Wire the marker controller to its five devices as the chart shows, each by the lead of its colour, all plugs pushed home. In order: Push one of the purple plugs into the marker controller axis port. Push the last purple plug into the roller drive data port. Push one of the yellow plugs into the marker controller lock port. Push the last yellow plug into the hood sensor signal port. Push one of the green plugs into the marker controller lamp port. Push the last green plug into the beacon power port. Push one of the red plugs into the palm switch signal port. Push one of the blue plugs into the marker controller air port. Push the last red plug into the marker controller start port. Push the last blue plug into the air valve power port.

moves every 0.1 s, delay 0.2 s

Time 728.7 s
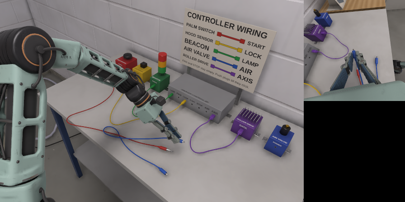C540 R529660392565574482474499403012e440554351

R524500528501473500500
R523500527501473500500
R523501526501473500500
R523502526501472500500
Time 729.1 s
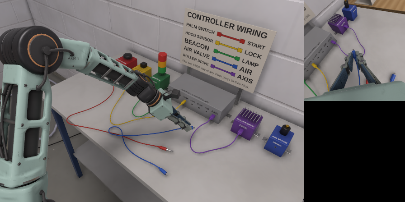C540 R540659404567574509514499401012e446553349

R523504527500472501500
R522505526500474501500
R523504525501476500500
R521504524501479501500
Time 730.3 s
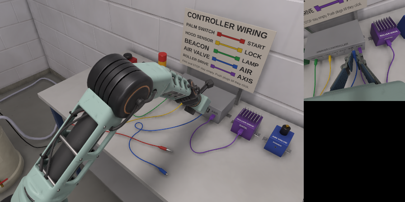C540 R561661428544574551576500434012e490561331

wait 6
R500500501
hold
hold
hold
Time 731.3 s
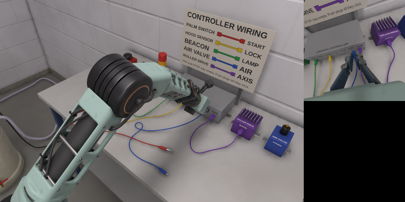C540 R560661428544574551576500434012e489561332

R499511504
R498521507
R499523508500500499500
R498518507
R499512505
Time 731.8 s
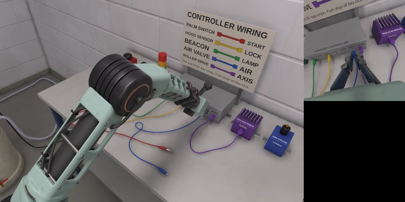C540 R560667430544574551576500435012e488564338

R500509503500500500500
R503505504
R505504505
R506504505
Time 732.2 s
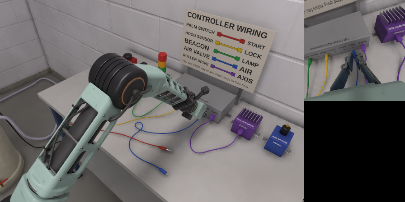C540 R560673432544573551576500435012e488567342

R506503505
R505501505
R504500505
R505499506
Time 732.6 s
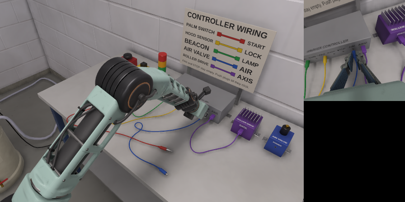C540 R562674434544574551576500435012e491569343

R507499507
R508498509
R508499509
R507499507
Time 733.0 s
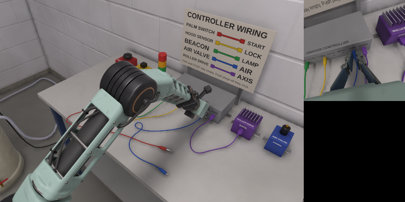C540 R563674436544574551576500435012e493571342

R506499506
R502499502
R499499498
R498499497
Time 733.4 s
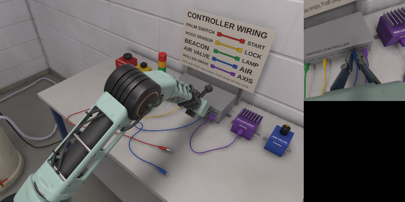C540 R564674436544574551576500435012e494571342

hold
hold
R499499498499500500517
hold
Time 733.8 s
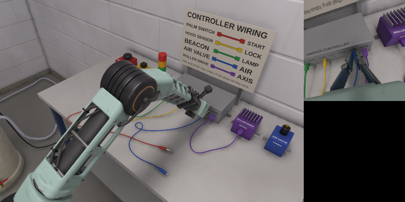C540 R564674436544573552576500435012e492571343

hold
hold
hold
hold
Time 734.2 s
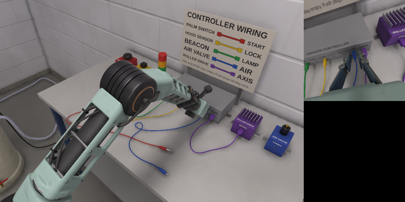C540 R563674436545573551576499435029e492570342

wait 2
R497496497
R494490494
R490483490501504500500
R486480486500508500500
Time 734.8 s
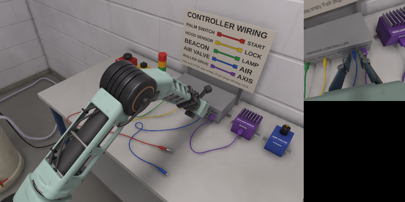C540 R562673435544574551576499435029e490568341

R479479484499514500500
R476481480499520500500
R474483480500523499500
R472485478500526499500
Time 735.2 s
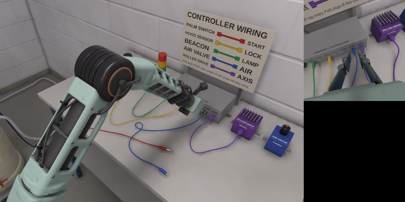C540 R555664428552573544565500424029e471558346

R471489478500526499500e454495511
R470493478499526499500
R470497478499526499500
R467501478499527499500
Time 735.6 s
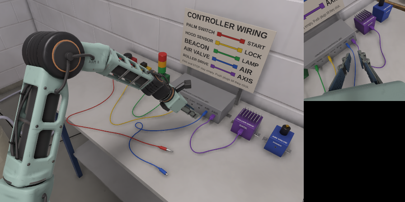C540 R543659419565573523533501406029e449555351

R466505477499527499500
R464508476499527499500
R462512474499525499500
R461515474499523500500
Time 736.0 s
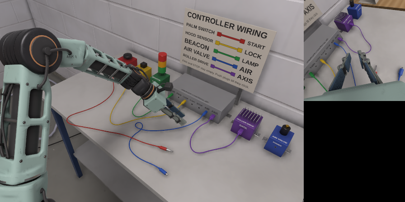C540 R529659409569572497494501400029e438557354

R470513480499517500500
R480510487499510500500
R488507491499506500500
R493505495
